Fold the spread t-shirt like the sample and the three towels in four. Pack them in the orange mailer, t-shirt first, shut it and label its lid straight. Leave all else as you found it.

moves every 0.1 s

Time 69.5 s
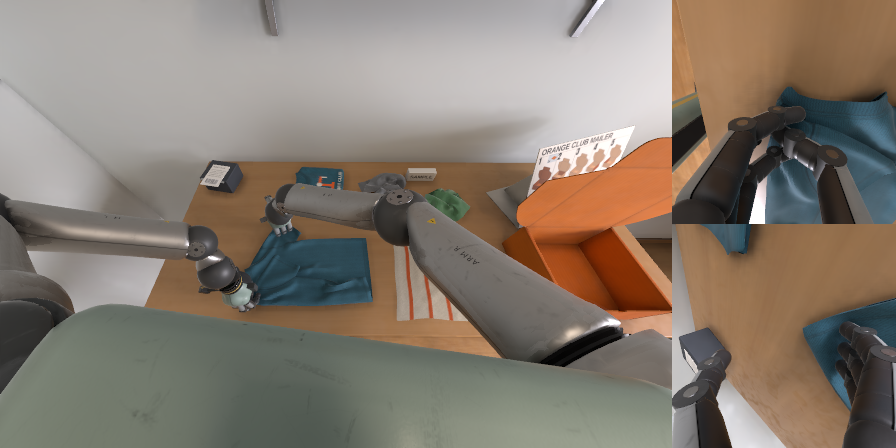C557 R446672371471581551541559430116t500432645i523565647m500566647r477566647e530581304 L434679295500600500500500600000t500496640i523511639m500484650r477511639e372564292 E507557

R501499499i500501500
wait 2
R501499499
Rt500501500i500499500m500499500r500499500
R501496499t500503500
R502492499t500501500 Li500500501m500528488
R503488499t500501500 Lt500491494i500495503m500523491r500495503
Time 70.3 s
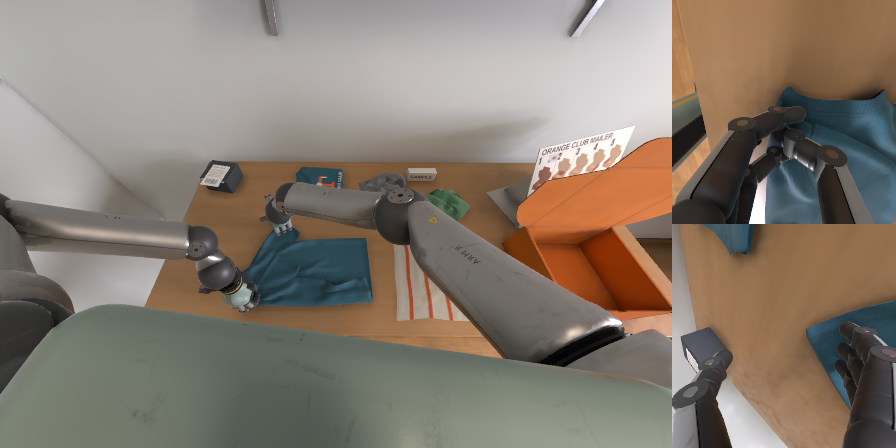C557 R446670371471581551541559430113t500434645i523565647m500565647r477565647e531580305 L434679295500600500500500600000t500496640i523511639m500484650r477511639e372564292 E507557

R503486499t500505501i500497500m500498500r500498500 L502498498t500501500i500490505m500517494r500490505
R504486499t500502500 Lt500513504i500482506m500508496r500482507
R506486499t500501500i500499500m500499500r500501500 Lt500510504i500488505m500512496r500488505
R508487498498501500500t500504500i500498500m500498500r500498500 L501498499t500514504i500489503m500509495r500489503
R510489496497502500500t500500499i500498500 L501497499t500510504i500495502m500509496
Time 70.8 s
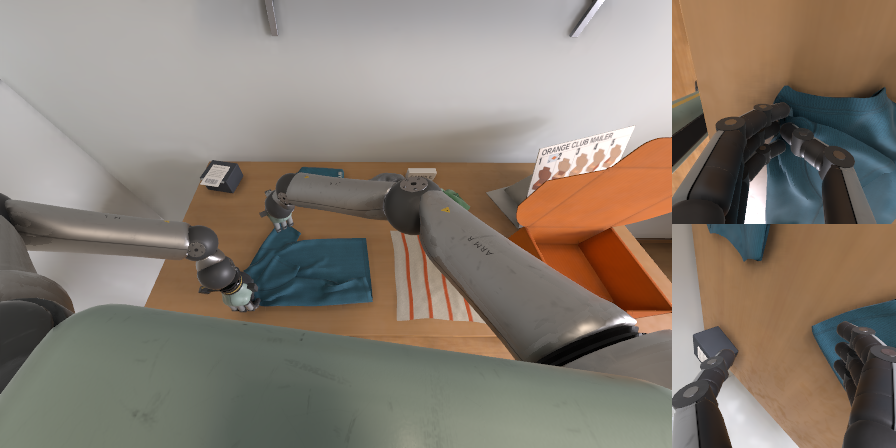C557 R448663371471582550540558429109t500436646i523563647m500563647r477564647e535576308 L434679295500600500500500600000t500507644i523496646m500489648r477496646e372564292 E507557

R516490495495504499500t500503500i500496500m500496500r500496500 L501497499t500511502i500494501m500504496r500493501
R523490493493506499500i500496500m500496500r500495500 L501497499t500506501i500496500m500503497r500497500
R530491490492507499500t500503500i500496500m500496500 L501496499t500503499i500494500m500496500r500495500
R534492488492507498500t500504500i500496500m500496500r500495500 L501495500t500498499i500498500m500495502r500499500
R537493487492506498500t500507500i500495500m500496500 L501494500t500501499i500495500m500492502r500496500
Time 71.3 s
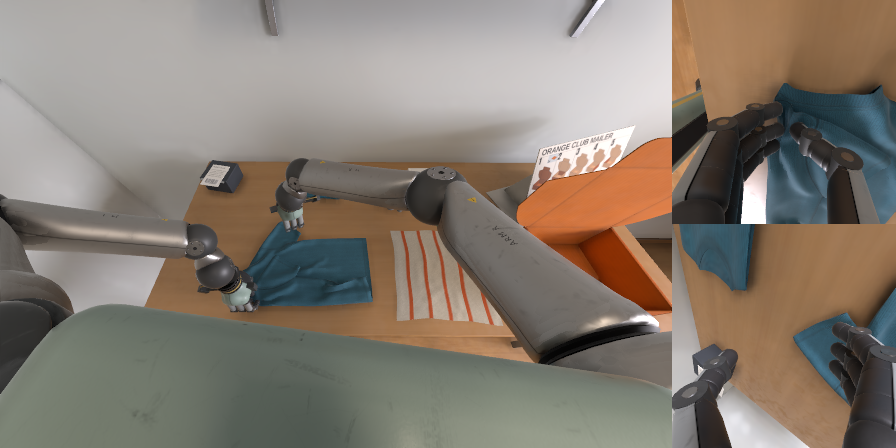C557 R461659366478588542533548419100t500440645i523557647m500558647r477558647e545574311 L434677295500600500500500600006t500515645i523489647m500492645r477489646e372563292 E507557

R538494487492506499500t500509500i500495500m500495500r500495500 L501494499t500500499i500498500m500495501r500498500
R538496487492507499500t500509500i500495500m500496500 L501494500t500504500i500495500m500493501r500495500
R536498487491507498500t500508500i500495500m500495500r500495500 L501492502t500501500i500499500m500498500r500498500
R537500487491506497500t500506500i500495500m500496500 L502487507501501500500t500504500i500496500m500496500r500495500
R538501488492506497500t500506500i500495500m500494500r500495500 L503482514501503500500t500501500i500498500m500499500r500498500
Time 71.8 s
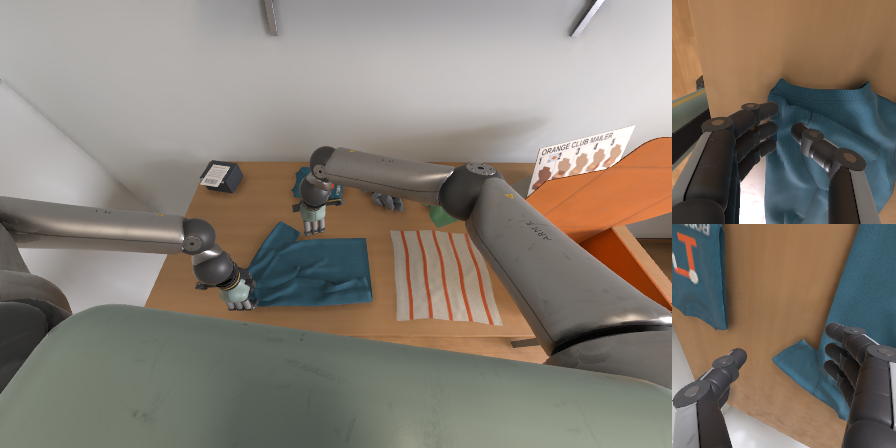C557 R481657360485594531523534409084t500450646i523550647m500551647r477552647e560573313 L434673297500600500501500600014t500517645i523485647m500485646r477485646e371561291 E507557

R539502487492507497500t500506500i500495500r500493500 L504479521500503500500t500505500i500495500m500495500r500495500
R539502487492507497500t500506500i500495500m500494500r500495500 L506477526499503501500t500501500i500499500m500498500r500499500
R537502488492506497500t500506500i500495500r500496500e520496499 L506478531500503501500t500505500i500496500m500495500r500496500
R535503489492506497500t500506500i500495500m500494500r500495500e516489501 L507480534500503500500t500507500i500493500m500493500r500494500
R530504490493506497500t500505500i500495500m500495500e512486502 L507486534500503500500t500509500i500491500m500491500r500491500
